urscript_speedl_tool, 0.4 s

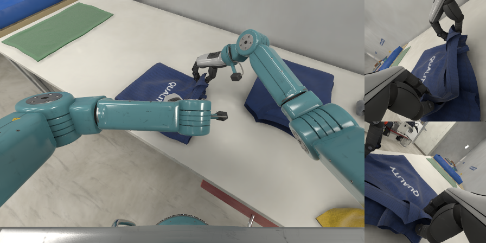R 73 469 486, -11 99 7, -88 -13 46, 6, tips 16 38 123, 21 59 124, 4 59 124. L -27 469 313, -10 99 9, 42 12 -90, 0, tips 15 -41 123, 21 -56 125, 4 -56 124. Base. Head 0 57. Camera 1330, 0 84 54, 100 0 0

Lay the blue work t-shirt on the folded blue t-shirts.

speedl(in_tool([-0.007, 0.023, -0.044, -0.19, -0.02, 0.00]), a=5) # right
rq_move(255) # right
set_thumb([0.000, 0.000, 0.000]) # right
set_index([0.000, 0.000, 0.000]) # right
set_middle([0.000, 0.000, 0.000]) # right
speedl(in_tool([-0.014, -0.018, -0.045, 0.16, -0.12, 0.01]), a=5) # left
rq_move(255) # left
set_thumb([0.000, 0.000, 0.000]) # left
set_index([0.000, 0.000, 0.000]) # left
set_middle([0.000, 0.000, 0.000]) # left
set_base([0.000, 0.000, 0.000])
set_head([0.00, 0.00])
